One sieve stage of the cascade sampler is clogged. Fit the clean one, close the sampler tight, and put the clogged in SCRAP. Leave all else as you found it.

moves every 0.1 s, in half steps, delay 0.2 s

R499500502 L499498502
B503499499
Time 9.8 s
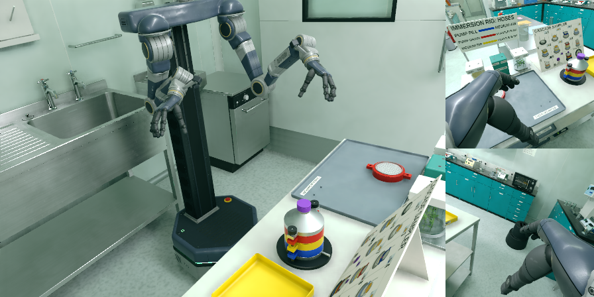C528 R440622521510588453442467426096t515488623i521606624m504606625r487607622l472604602e407628617 L571614554466584458431508572096t515512623i521394624m504394625r487393622l472396602e531626637

B509498495
B518496490
B527493485
B535491481
R501502494 B542489477
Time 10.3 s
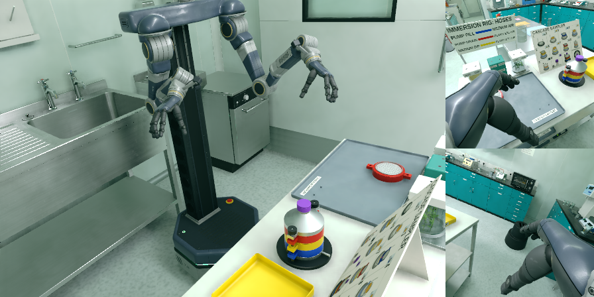C528 R440622516509588452440466427096t515488623i521606624m504606625r487607622l472604602e410628612 L572614546465584459433508574096t515512623i521394624m504394625r487393622l472396602e534625628

B548488473
L498500499 B553487471
B556486469
B558485468
B558484468
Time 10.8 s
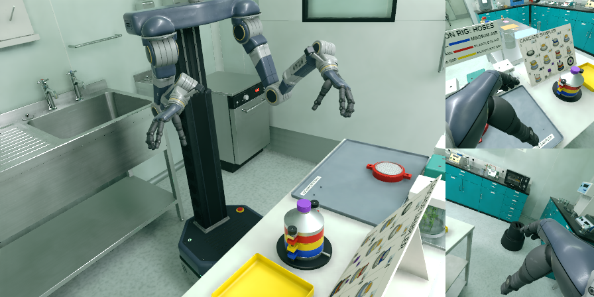C528 R441622493503588452433467434096t515488623i521606624m504606625r487607622l472604602e421628592 L575614508461584463441508580096t515512623i521394624m504394625r487393622l472396602e546625595

B557485469
B554486470
B551487472
B546488475
B539490479
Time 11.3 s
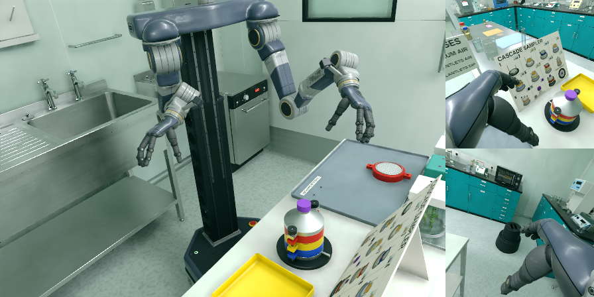C528 R439623466498588452426467442096t515488623i521606624m504606625r487607622l472604602e430628568 L574614466457584468451508587096t515512623i521394624m504394625r487393622l472396602e555626557

B531492482
B523495487
B515497492
hold
hold
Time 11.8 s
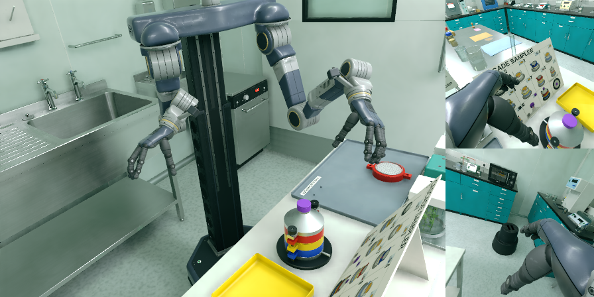C528 R436623453495588453422467447096t515488623i521606624m504606625r487607622l472604602e434628555 L571614444455584471456508590096t515512623i521394624m504394625r487393622l472396602e558626536

hold
hold
hold
hold
hold
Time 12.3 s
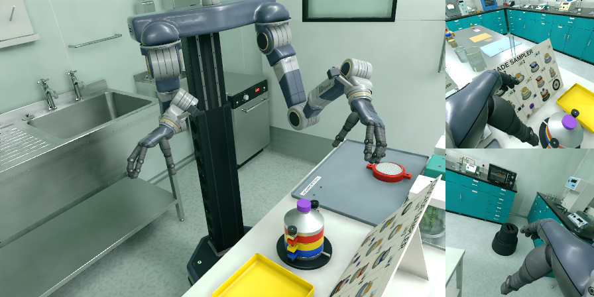C528 R436622454495588452422467447096t515488623i521606624m504606625r487607622l472604602e434628555 L571614445455584470456508589096t515512623i521394624m504394625r487393622l472396602e558625536

hold
hold
E509505
E532517
E562534
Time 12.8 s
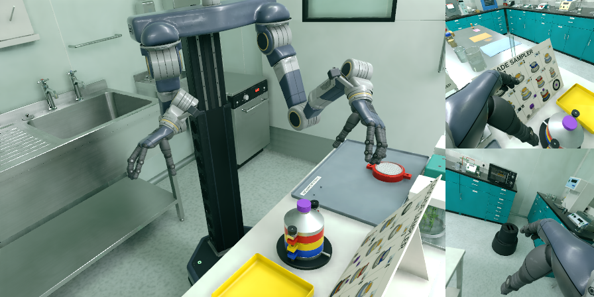C528 R436622454495588452422467447096t515488623i521606624m504606625r487607622l472604602e434628555 L571614445455584470456508589096t515512623i521394624m504394625r487393622l472396602e558625536

E584546
E586547
E567537
hold
hold
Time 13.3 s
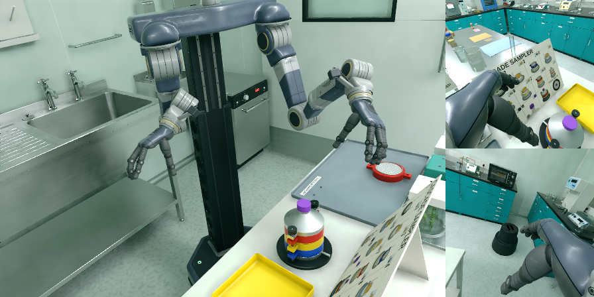C528 R436623453495588452422467447096t515488623i521606624m504606625r487607622l472604602e434628555 L571614445455584470456508589096t515512623i521394624m504394625r487393622l472396602e558625536

hold
hold
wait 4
Li501500500r500508501l500501501
Li502500500m501500500r500538496l502520507
Lm502500500r502562471l505552498
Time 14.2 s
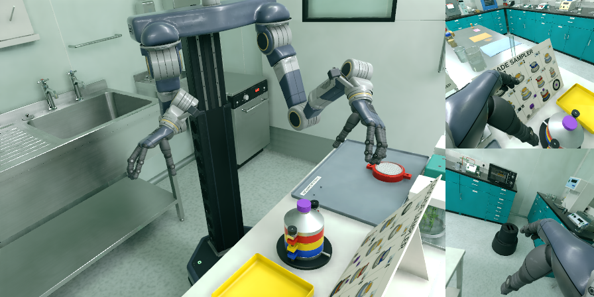C528 R436623453495588452422467447096t515488623i521606624m504606625r487607622l472604602e434628555 L571614445455584470456508589096t515512623i522395624m504394625r487400622l472397603e558625536

Lr503551451l507561471
Li501500500r503523453l505538452
Ll502511465
Ll500499484
Lr500500498l501500497
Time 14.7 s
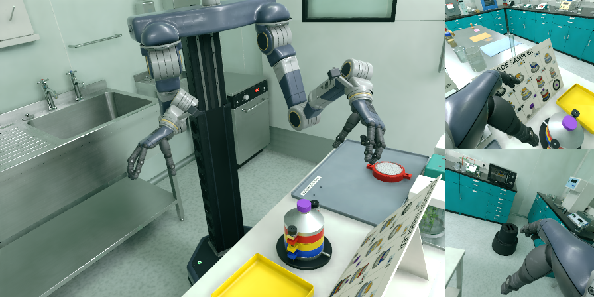C528 R436623454495588452422467447096t515488623i521606624m504606625r487607622l472604602e434628555 L571614445455584470456508589096t515512623i524395624m506394625r490460568l479462563e558625536

Lr500500499l500500498
Ri501500500r500492501l500499501
Ri502500500m501500500r500462496l502480507
Rm502500500r502438470l505448498
Rm502500500r503449450l507439471
Ri501500500r503477453l505462452
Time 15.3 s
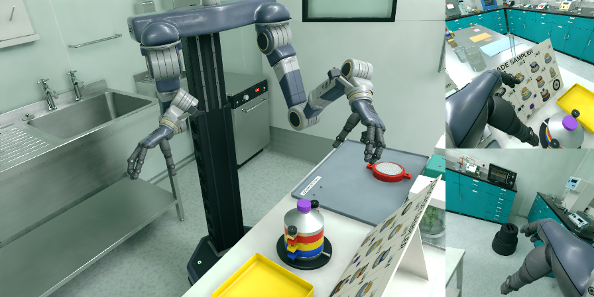C528 R436623453495588452422467447096t515488623i523605624m505606625r487578620l473590608e434628555 L571614445455584470456508589096t515512623i524395624m506394625r490460566l478461560e558625536

Rl502489465
Rr500500492l500501484
Rl501500497
R516504495503494500500t500508501i500489501m500492500l500500497 L491510508501500498500t500492501i500511501m500508500
R547510480506480499500t500512501i500485501m500488500 L476530522504502495500t500488501i500515501m500512500
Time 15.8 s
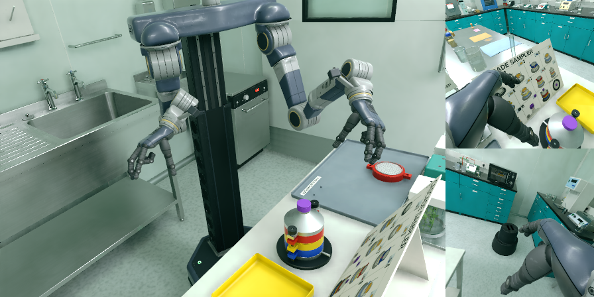C528 R436623454495588452422467447096t515488623i524605624m506606625r490540567l479539561e434628555 L571614445455584470456508589096t515512623i524395624m506394625r490460566l478461560e558625536

R571514468508470499500t500513501i500487500m500488500 L460550535506504492500t500487501i500513500m500512500
R582516463508466499500t500512500i500489500m500488500 L447564545508506489500t500488500i500511500m500512500
R586518461508464499500t500513500i500489500m500488500 L439574549511506488500t500487500i500511500m500512500
R588518461510464497500t500511500i500495500m500488500 L439578549511506488500t500489500i500505500m500512500
R588518461511464498500t500505500i500496500m500495500 L444578526512506487500t500495500i500504500m500505500
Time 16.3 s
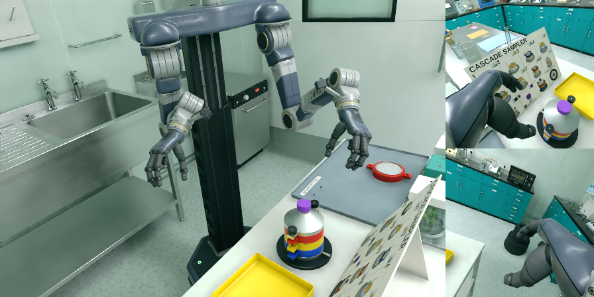C528 R453626446506591458436471428067t515505624i524586625m506589625r490540567l478539559e436633542 L561627453460589476459506591067t515495624i524414625m506411625r490460566l478461560e549632549

R588518461511462498500t500499500i500499500m501500500 L454578488512506487500t500501500i500501500m501500500
R590518459510462497500t500510499i500493499m500495499r500501498l501501499 L464570464511506488500t500490499i500507499m500504499r500500499l500499498
R591518457510464497500t500502500i500499500m500498500r500500499l501500500 L478550459507504490500t500498500i500501500m500502500r499500500l500500499
R590518459510464497500t501511499i500495500m500493499r500500499l500500499 L488526469t501489499i500505500m500507499r500500499l501500499
R588516461510464497500t500497500i500502500m500501500r500500501l500500501 L494508488501500498500t500503500i500498500m500499500r500500501l501500501
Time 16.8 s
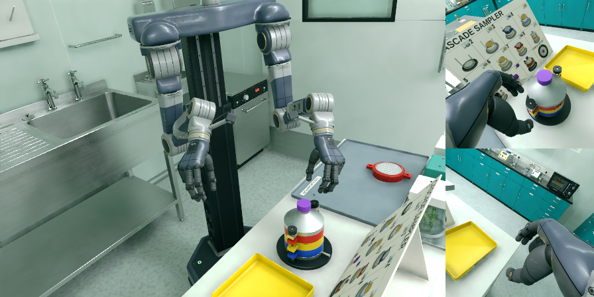C528 R478632435519594472465480408047t515517624i524577625m506579625r490540565l479539559e442636523 L549647453470595488465500594047t515483624i524423625m506420625r490460566l478461559e545634552

R588516461510462497500i500502500 Li500498500
R588518461510462497500
R589520463510464497500
R589522466510464497500 Lr500500499
R584530480510464497500
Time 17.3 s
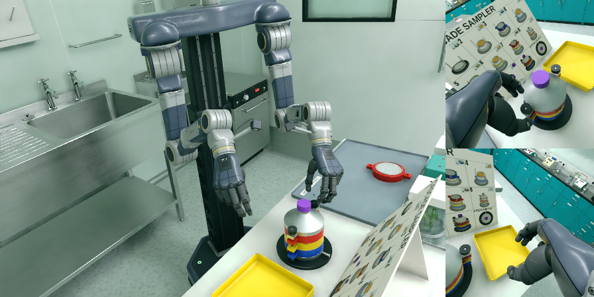C528 R503637424527596490499490400049t515515624i524579625m506579625r490540566l479539560e449634505 L548650450471595489465500594049t515485624i524421625m506420625r490460567l479461560e546634551

R577542500510464497500
R565546513507468498500
R549540518506476499500
R530526517504486498500
R510512510501494498500
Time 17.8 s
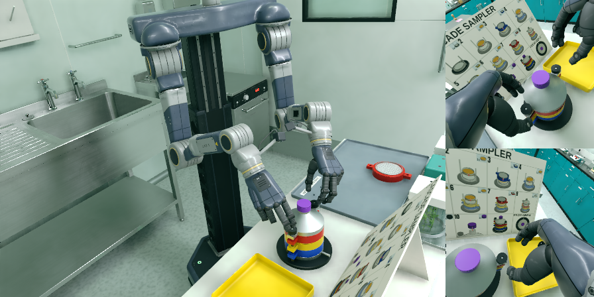C528 R526648423528595509532499405050t515515624i524579625m506580625r490540566l479539560e453631496 L548650450471595489465500594050t515486624i524421625m506420625r490460566l479461560e546634551

hold
hold
R499498502
hold
hold
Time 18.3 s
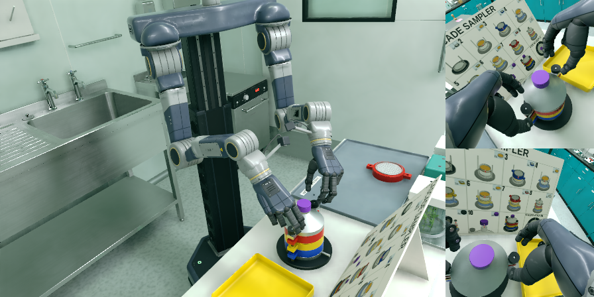C528 R527650424529595510535500406050t515515624i524579625m506580625r490540566l479539560e453631496 L548650450471595489465500594050t515486624i524421625m506420625r490460566l479461560e546634551

R500496503
hold
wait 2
R496512499t500509500i500492500m500492500 L499510502t500491500i500508500m500508500
R493526500501500498500t500512500i500488500m500489500 L496524502498502499500t500488500i500512500m500511500
R494530501t500512500i500488500m500489500 L496530502t500489500i500512500m500511500
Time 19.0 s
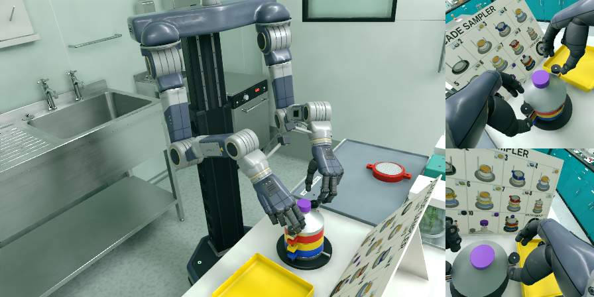C528 R527651424529595510535500406046t515516624i524577625m506578625r490540566l479539560e453631497 L548650450471595489465500594046t515484624i524423625m506422625r490460566l479461560e546634552

R497526500t500510500i500489500m500489500 L497528500t500490500i500511500m500511500
R499522502t500504500i500495500m500496500 L499522502t500493500i500505500m500504500
R500514503t500503500m500495500 L500514503t500497500i500504500m500505500
R500508503t501508498i499494499m500496499r500500499 L500508503t500494498i499505499m500504499l500500499
Rt503527489i498484494m499487494r500500497l500500498 Lt502475490i498513495m500513494r500499498l500500498
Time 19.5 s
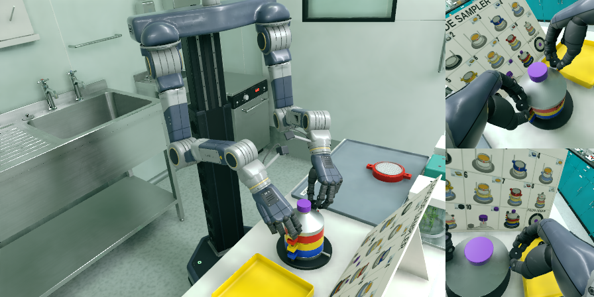C528 R526657424530595511535500406019t515529624i524564626m506563625r490540566l479539560e452632499 L548657450471595489466501594019t515471625i524437626m506436625r490460566l479461560e545634554

Rt506542478i496476490m499481490 Lt505460480i497520491m499519490r500500497l500500497
Rt505539480i496478490m499484491r500500497l501500497 Lt504462481r500500497
Rt505535482i497479491m499486493r500500497 Lt504463482i496519493m499519492r500500497l501500497
R500500503500498500500t504532485i498481492m499488494r500500497l501501497 L500502503502498501500t504465483i496517493m499518492r500500497
R500500500500484500500t504527488i498484494m500490496r500500497 L500502503502484501500t503469486i497516494m499516493r500500497l501499498
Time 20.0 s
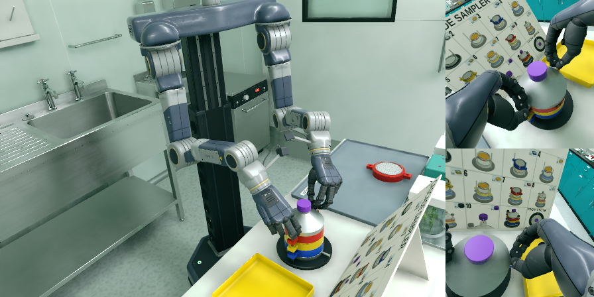C528 R526657424529595511535500406014t515532623i524563625m506560624r490540562l479539556e452632499 L548657450471595489465501594015t516468624i524439625m507437625r490460562l479461556e545634554

R500500500500472500500t503523491i497485495m500492497r500500497l500500498 L499502504500472500500t502474489i497513495m499513494r500500497l500500498
R500500500500466500500t502521492i498487496m500493498l500500498 L499502504500466500500t502478492i497510497m500511496l500500498
R502500501500464500500t500519493m500495498r500501497l500500498 L499502504502464501500t503482494i497509497m499510496r500499497l500500498
R502500501500464500500t498518494m500496499l500501498 L501504506503462500500t505484495i498508497m499510496l500499498
R502500501500464500500t497517494m500497499 L501504506501462498500t506486496i499507498
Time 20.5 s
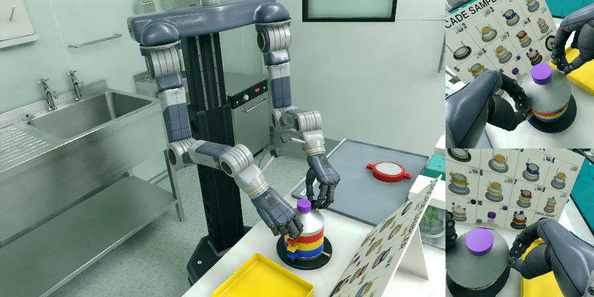C528 R526657424526595518559500419015t519532624i525564626m506559623r491541558l479540553e451631495 L547657450475595482442500581016t512468623i524439625m506435625r491459557l479460552e543635556

R503500502500464500500t496519493r499501499l500501499 L501504506500464500500t507485495i498508497m500512495r499499499l500499499
R503500502500464500500t495520492i497486495l500501499 L501504506500464500500t509480493i498510496m500514494l500499499
R503500502500464500500t494524490i497484494m500496499r499502499 L501502506500462500500t511477492i497511496m499516494r499498499
R502498504500464500500t494526489i497482494m501496499 L501502506500462500500t512474490i497513495m499518492
R502498504500464500500t493529487i497481493m501496499 L502502507502462501500t513474490m499519492
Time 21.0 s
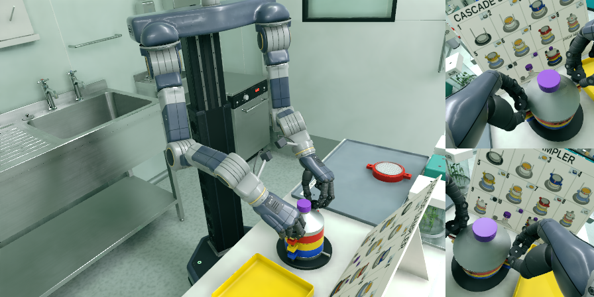C528 R526658423519595525580499440014t521532624i524564625m505557622r490542556l478542551e452627487 L547657450482595475421501561014t509467623i525440625m506434625r490458556l478459551e541635554

R502498504500466500500m501495499 L502502507502464501500t514475490m499518492
R502498504502478501500t492527488i497482493m500496499 L501502506500476500500t514476491
Rt493525489 Lt511478492i496512496m499515494
R499500504500498500500t495523490i497484494m501495499 Lt505478492i497512496m500511496
Rt497522491i496485495 Lt502480493i497512496m501509497
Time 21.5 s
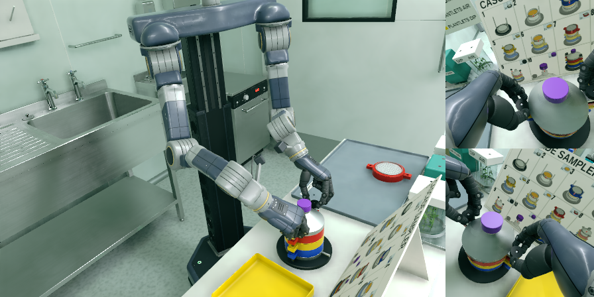C528 R527657423513595528592500460014t515532623i525563625m505560623r490543556l478542551e453623480 L548657450488595471409501541015t519469624i524439625m505438624r490457556l478459551e540634551

Lt501481494i498511496m501508497
Rt501516495i497489497m500493498 Lt500486496i498508497m500506498
Rt501505499i500496499m500497499 Lt500495499i499503499m499502499
Rt501499500i501500500m500500499 Lt500501500i500499500m499500500
Rt501498500i500502500m500502500 Lt501502500i500498500m500498500
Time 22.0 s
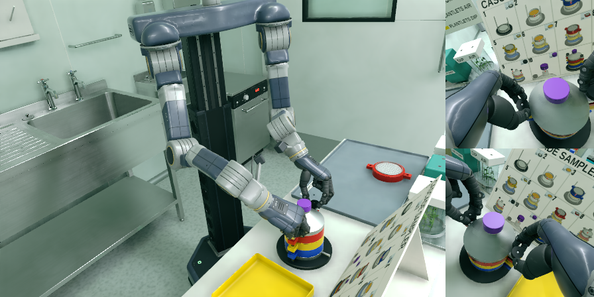C528 R527657424513595528592499460016t512532623i526563626m506563624r490543556l478542551e453623480 L548657450488595471409501540017t519470624i524438625m505437625r490457556l478459551e540634551

Rt501497500i500503499m500503500 Lt501503500i500497500m500497500
Rt500496500i500504499m500504500 Lt500504500i500497500m500496500
Rt501493501i499506500m500507501r500498504l500499504 L499500502t498506500i500492500m501493500r500502504l500500503
Rt502494501i498504500m500505501r500499504l500499503 Lt497504500i500494500m501493500r500501504l500501503
Rm500502501r500498507l501498506 Li499497500m501498501r500502507l501502505
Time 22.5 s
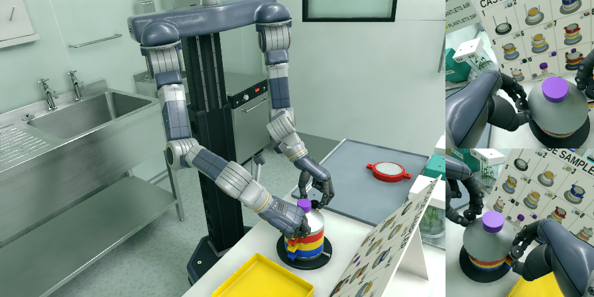C528 R526658423513595529592500460027t513527623i526569625m506569624r490542557l478541552e453623480 L547658450488595471409500541028t519475624i524432626m505431625r490458557l478459552e540634551

Ri499500500l500499503 Lt498501500l500501503
R500498500500502500500r500501503l500500503 L502498504500502500500r500500503l500500502
R493496492500514500500r500500502l500500502 L509498512500514500500r500500502l500500502
R485496487500528500500r500500502 L516496519500526500500r500500502
R483496485500534500500l501500501 L519494524500532500500l501500502
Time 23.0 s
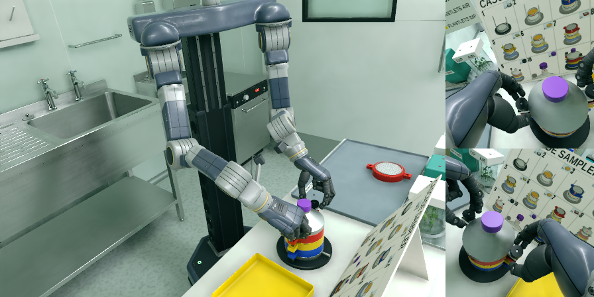C528 R526657422514595528590500456033t515523624i524571625m506571625r490541564l478540558e453623481 L548658451486595472411500545033t516477624i523429626m506429626r490459564l478460557e541634552

R481496486500532500500l501500501 L520494520500532500500r500500501
R472496497500520500500 L524496501500520500500r500500501
R470498510 L524498481l500501501
R492500521 L501500471
R518500533 L478498466
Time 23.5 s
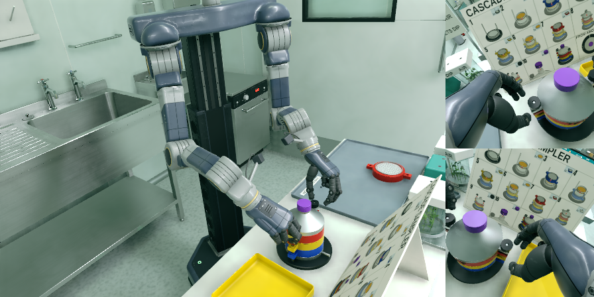C528 R519657421520595525578500437033t515523624i524571625m506571625r490541565l479539559e450627487 L554657452481595476422500562033t516477624i523429626m506429626r490460566l478461559e542635556

R530496540e499506512 L467494464
R536496546 L465494467
R551498522i501491499 L463494503t509492500
R564500497i500491499 L461496546
R532500476i500498500m501497500 L486502557t501499500
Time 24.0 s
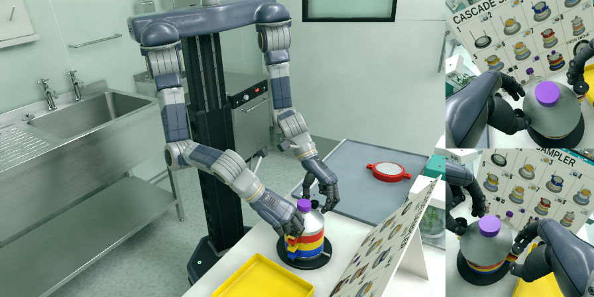C528 R529656426520595525578500437033t515523624i524571625m506572625r490541566l479539559e451628489 L545656447481595476422500562033t516477624i523429626m506429626r490460566l478461559e542634550

R491502468 L516506546t499500500m500502499
R471502461i500502500 L525508543m499509498
R462498460 L526508539i499507499m500508498
R447498484t492508499m500501500 L534506500i498510498m500502499
R440500518t496507499 L541500458i499506499m500499500
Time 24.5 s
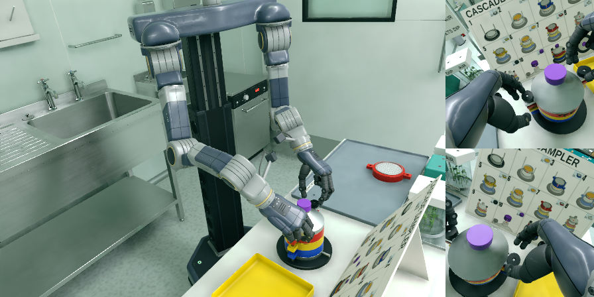C528 R527657419520595525578500438037t517518625i524571625m506570625r490541566l479539559e453624483 L549657458481595476422500562034t516477624i524426626m506430625r490460566l478461559e540636561

R471500533t500502500 L517498450i500501500
R510498537t502499500 L484496461i500499500
R529496541 L469494465t501500500i500498500
R537496547i501497500 L465494467497500500500
R552496521i501490499 L463494503t510492500
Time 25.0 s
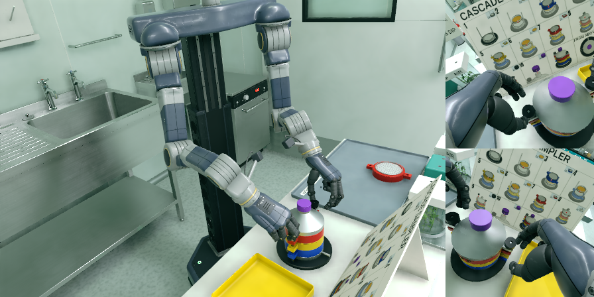C528 R523656424520595524578499437037t515523624i523579626m506571625r490541566l479539559e449628489 L550656447481595477422499563039t507484624i523430625m506429625r490460566l478461559e542634551

R564498495i500492499m501494499 L461496546
R531498475i500498500 L483502557t501499500
R490502470i500501500 L514506545t499500500
R470502463 L527508545t498501500m499510498
R462500460t494503500m500501500 L528508540i499506500m499509498
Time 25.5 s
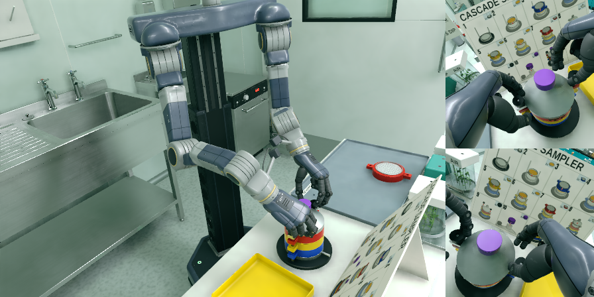C528 R531657423519595525579501438035t520520624i524570625m507570625r490541566l479539559e453625484 L546655453481595474422501562038t516477624i525424626m507423626r490460566l478461559e540635557

R447498481t491507499 L536506502i498510499m500502499
R441500516t495506499 L541500458m500499500
R471502536t500501500 L515498449i500501500
R510498537 L482498460i500499500
R529494541 L469494465
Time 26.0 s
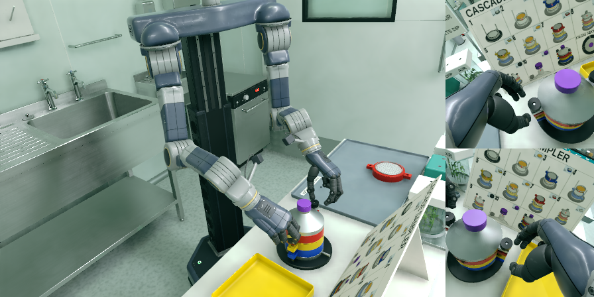C528 R520657421520595524578500437033t513523624i524571625m507571625r490541566l479539559e449628488 L553657450481595476422500562032t514478624i523431625m506430625r490460566l478461559e542635555

R537494547t501500500 L466494468t507497500i500499500
R552496521i501490499 L464494506t509492500
R564500495i500492499m501494499 L463496547t504494500
R531498475i500498500 L486502557t500499500
R490502470i500501500m500499500 L514506545
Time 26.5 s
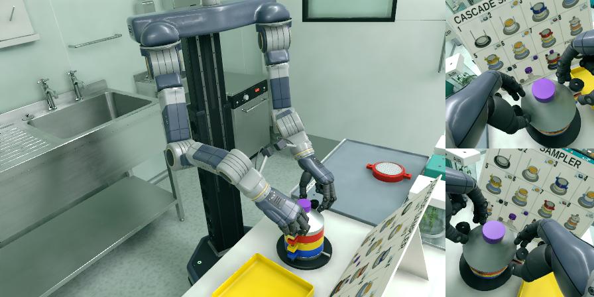C528 R531656425519595525578500438032t515523624i524570625m507572625r490541566l479539559e453627487 L544656449481595475422501562034t516477624i523430625m506426626r490460566l478461559e541634553

R470502460 L525508543m499510498
R462500460t494502500 L528508540m499508498
R447498484t491508499 L536506502i498510499m500502500
R440500518 L541500458m500499500
R471500533t500502500 L515498449i500501500m500498501
